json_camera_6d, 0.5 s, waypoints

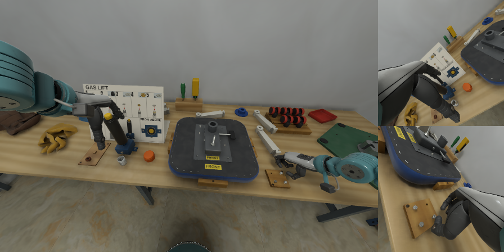R 409 193 547, 0 72 69, -43 -63 65, 10, tips 17 29 106, 18 65 108, 6 44 74. L -222 9 362, 0 72 69, -1 69 -72, 96, tips 15 12 123, 21 -106 124, 4 -106 125. Base. Camera 1337, 0 -72 -69
{"right": {"position": [0.409, 0.193, 0.547], "rotation": [-0.904, 0.293, -0.310, -0.427, -0.628, 0.650], "gripper": 0.010, "thumb": [0.017, 0.029, 0.106], "index": [0.018, 0.065, 0.108], "middle": [0.006, 0.044, 0.074]}, "left": {"position": [-0.222, 0.009, 0.362], "rotation": [1.000, 0.004, -0.006, -0.007, 0.691, -0.722], "gripper": 0.096, "thumb": [0.015, 0.012, 0.123], "index": [0.021, -0.106, 0.124], "middle": [0.004, -0.106, 0.125]}, "base": [0.000, 0.000, 0.000]}

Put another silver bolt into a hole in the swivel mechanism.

{"right": {"position": [0.409, 0.209, 0.561], "rotation": [-0.905, 0.293, -0.310, -0.426, -0.628, 0.651], "gripper": 0.003, "thumb": [0.017, 0.034, 0.106], "index": [0.018, 0.060, 0.108], "middle": [0.006, 0.044, 0.073]}, "left": {"position": [-0.222, 0.009, 0.362], "rotation": [1.000, 0.004, -0.006, -0.007, 0.692, -0.722], "gripper": 0.096, "thumb": [0.015, 0.012, 0.123], "index": [0.021, -0.106, 0.124], "middle": [0.004, -0.106, 0.125]}, "base": [0.000, 0.000, 0.000]}
